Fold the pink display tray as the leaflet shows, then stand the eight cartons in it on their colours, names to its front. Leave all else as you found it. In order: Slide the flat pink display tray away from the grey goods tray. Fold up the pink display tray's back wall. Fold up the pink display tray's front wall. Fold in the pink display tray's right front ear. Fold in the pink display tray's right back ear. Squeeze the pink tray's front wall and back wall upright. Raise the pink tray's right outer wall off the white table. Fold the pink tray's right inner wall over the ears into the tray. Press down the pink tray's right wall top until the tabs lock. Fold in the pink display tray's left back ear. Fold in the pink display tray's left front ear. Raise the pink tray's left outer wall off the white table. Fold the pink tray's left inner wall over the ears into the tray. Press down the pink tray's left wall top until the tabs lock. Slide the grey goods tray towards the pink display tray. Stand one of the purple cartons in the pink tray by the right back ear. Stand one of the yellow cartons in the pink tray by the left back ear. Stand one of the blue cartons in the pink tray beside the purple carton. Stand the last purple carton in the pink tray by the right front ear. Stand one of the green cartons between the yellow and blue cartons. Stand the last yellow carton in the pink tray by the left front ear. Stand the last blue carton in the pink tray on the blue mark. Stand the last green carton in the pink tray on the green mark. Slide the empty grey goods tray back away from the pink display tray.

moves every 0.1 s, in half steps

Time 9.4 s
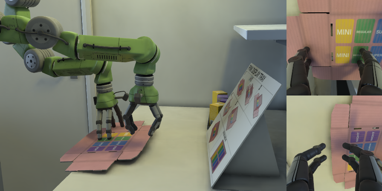C513 R498586507495600501402494521043t518470647i518529646m482529646r482470646e426507503 L468600549515599497475500403126t518574647i518427647m482427647r482574646e393536588

R488504502 L486514502494500472500t500499500
R492506500502500504500 L490514500496502474500i500504501
R496510500502500506500 L492514500496502478500
R496510500 L494514500498500486500i500503502
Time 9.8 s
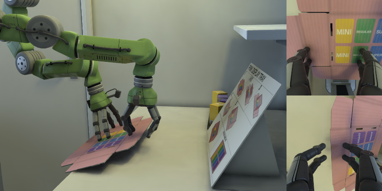C513 R497588507492600502403491521043t518470647i518529646m482529646r482470646e427506502 L467600549532594493475501403126t518574646i518428647m482427647r482574647e382539594

R486514502 L496514500500500494500m500506503
R476514504 Li500502501m500506502
R468512505e484512502 Le500514500
R470506505 L498514500502500506500i500502501
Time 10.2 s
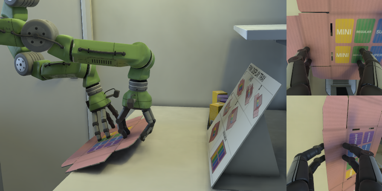C513 R492590508491600502403491521043t518470647i518529646m482529646r482470646e423509503 L467600549534594492475501403126t518574646i518427647m482427647r482574647e381540594

R480502504500500502500 L500514500504500512500t500500501i500501501m500505502
R492500502500500506500 L500514500506500520500
R498502502502500506500 L502516500507500530500
R496504502502500506500t500503499i500499500m500499500r500502500 L504518500509500534500m500503501
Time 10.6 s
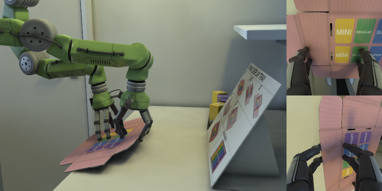C513 R490591508489599503403488521047t519466647i518529646m482529646r482470647e423509503 L468600549519598495475500403126t518573647i518426647m482429648r482572648e387539591

R494502502502500508500t500507498i500492498m500492498r500508498 L504522500511500538500i500502500
R488496504502500510500t500513497i500485496m500485496r500515496 L502524502509500536500t501500500m500501500r500501499
R480490506502500510500t500518496i500479494m500479494r500523494 L500526502509500532500m500499500r500503499
R470486509t500512498i500488497m500488497r500516496 L498526502506500526500i500502501m500499499
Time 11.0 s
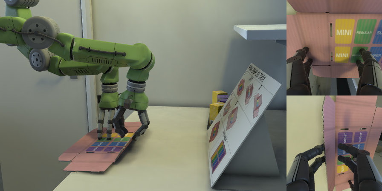C513 R487590509482598504404482521019t519478645i518513642m482513642r482478645e424507503 L469600549498600500475500403126t517574647i518426646m482430648r482573647e400534584

R458482513i500495500m500495500r500513497 Lt502500500m500498499r500502499
R448486513500500498500t500502500i500501502m500501502r500508498 Lm500498499
R444496515500500496500t500499502i500504503m500504503r500505500 Lm500498500
R448506513t500498502i500505503m500505503r500504500 Li500503502m500498499
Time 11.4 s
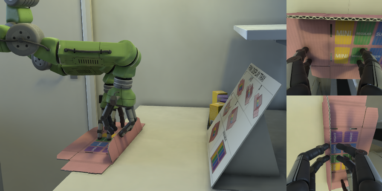C513 R476588511485599504404485521018t519479646i518513644m482513644r482478646e412512503 L469600548496600501474500403126t518575646i518425646m482428647r482574647e403533583

R456514511500500500500t500497501i500505502m500505502r500503500 Lt502499500m500498499
R470514507i500504501m500504501r500504499 Li500504502m500498499
R484512504i500504501m500504501r500504499 Lt502498501m500498499
R504502500t500499500i500507501m500507501r500500499 Lm500498499
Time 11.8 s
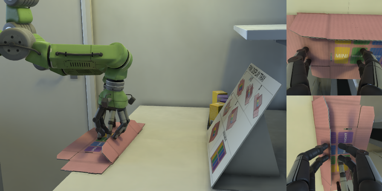C513 R471590512486599504403485522026t519477646i518518646m482518646r482476647e405515504 L469600548496600501474500403126t518575646i518425646m482426646r482574646e403533583

R528490494t500493500i500512501m500512501r500494499
R548488489r500492500 Lm500499500
R558496487r500492500 L494522506502498504500i500505502
R560502487r500495500 L492520506500498502500t501497501m500501501
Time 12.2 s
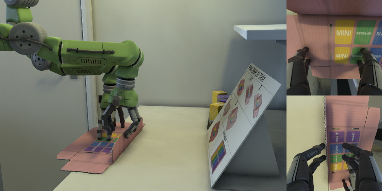C513 R481588510484599504404484521043t519470646i518529647m482529647r482468646e414511503 L469600548497600501474500403126t519575646i518425646m482425646r482574646e403533583

R558504489498500496500r500498500 L492516506500498500500
R544502491r500501500 L492516506500498500500t501496501
Rr500503500
Lt501496502i500505502r500499501
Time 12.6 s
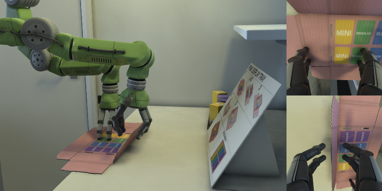C513 R489589509486599503403485521044t519470646i518530647m482530647r482469646e423508503 L469600548499600500474500403126t519575646i518426647m482425646r482575646e401534584

R498500500 Lm500502500
Lt501495502
hold
Lt500495502m500502501
hold
R500500502 Lt500495502
Lr500498501
